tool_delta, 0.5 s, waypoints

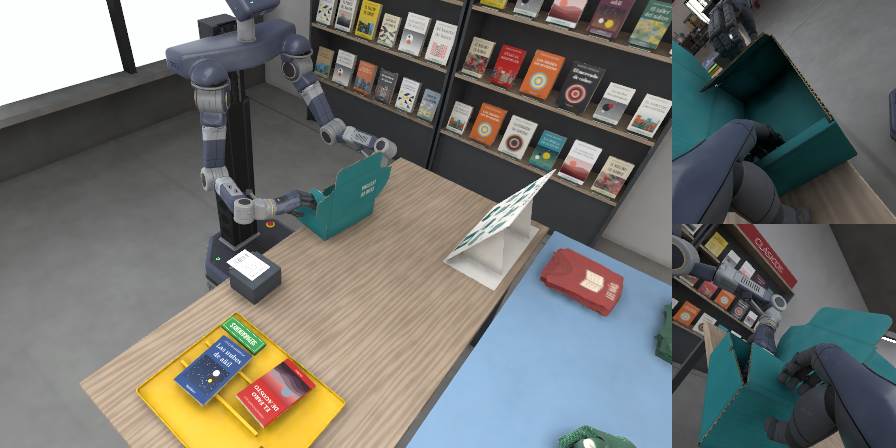R -35 1004 1215, 64 71 31, 64 -71 31, 42, tips 15 19 124, 21 76 126, 4 75 126, -13 75 122, -28 77 109. L 159 1071 1352, 0 100 -1, 70 1 72, 73, tips 15 -3 124, 21 -91 126, 4 -92 125, -12 -91 121, -27 -93 108. Base. Camera 1088, 5 66 75, 100 -7 0

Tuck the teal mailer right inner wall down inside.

R492504521539511485501t500500501i500500499r500500500l500501500 L501500504499501500503t500499500i500500500m499495500r500500500l500500500 B500500500
